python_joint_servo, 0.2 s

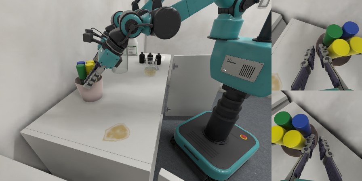R joints 8 61 132 7 50 3, 846 -266 899, 65 0 -76, -17 -97 -15, 14. L joints -21 75 116 6 49 7, 869 -160 900, 58 -31 -76, -26 -95 18, 13. Torso joints 200. Camera 908 294 1123, -40 -75 -53, -88 48 -2
right.servo_j([0.135, 1.070, 2.307, 0.119, 0.870, 0.048])
right.gripper.move(0.014)
left.servo_j([-0.360, 1.302, 2.026, 0.108, 0.860, 0.120])
left.gripper.move(0.013)
torso.move(0.200)

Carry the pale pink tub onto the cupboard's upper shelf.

right.servo_j([0.134, 1.087, 2.317, 0.118, 0.871, 0.050])
left.servo_j([-0.361, 1.316, 2.032, 0.108, 0.860, 0.121])
